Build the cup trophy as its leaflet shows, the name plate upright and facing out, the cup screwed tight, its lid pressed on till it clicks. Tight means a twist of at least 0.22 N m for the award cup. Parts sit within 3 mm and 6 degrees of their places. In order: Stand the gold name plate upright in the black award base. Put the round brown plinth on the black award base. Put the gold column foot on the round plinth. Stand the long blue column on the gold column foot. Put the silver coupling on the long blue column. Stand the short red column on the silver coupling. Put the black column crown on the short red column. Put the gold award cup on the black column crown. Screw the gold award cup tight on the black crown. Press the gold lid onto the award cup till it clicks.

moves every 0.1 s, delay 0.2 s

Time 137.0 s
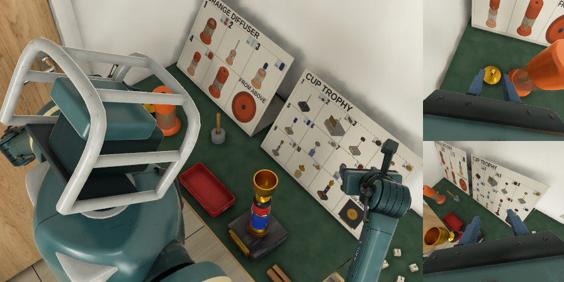C553 R584730402503568573600500495058e557737308 L446798521557570544561500421036e383744431

L510517508
L508515507
L505509503
hold
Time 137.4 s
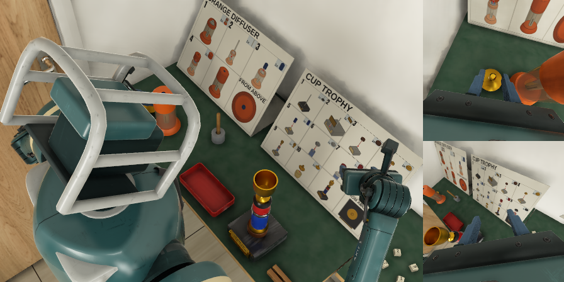C553 R585730402503568573600500495058e557737308 L452807525557570544561500421036e391748435

L500500500
L500500500500500500464
hold
hold
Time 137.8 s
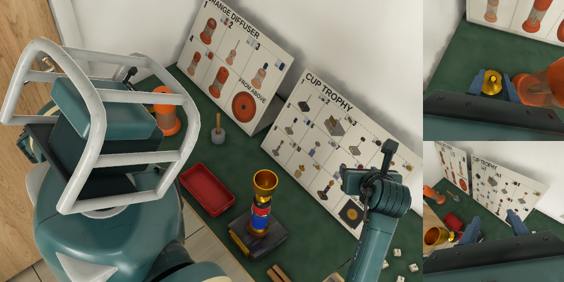C553 R585730402503568573600500495058e557737308 L453808525557570544561500421036e391749436

hold
hold
hold
hold
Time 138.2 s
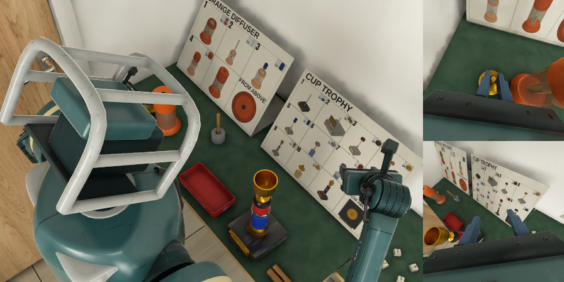C553 R585730402503568573600500495058e557737308 L453808525557570544561500421014e391749436

hold
L500486500
L500472500
L500458500501504500500
L500451500500507500500e484483506
L500446501500509500500
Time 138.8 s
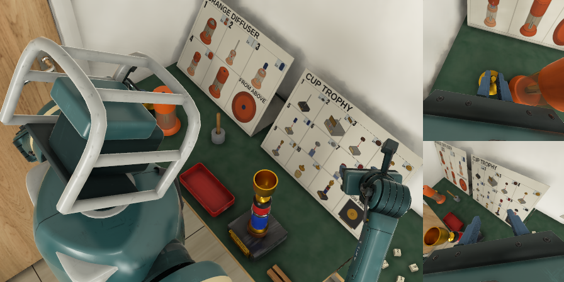C553 R585730402503568573600500495058e557737308 L452800525557570544561500421014e387745436

L499447501500511500500
L500449499500512500500
L502452497500512500500
L506459492500512500500
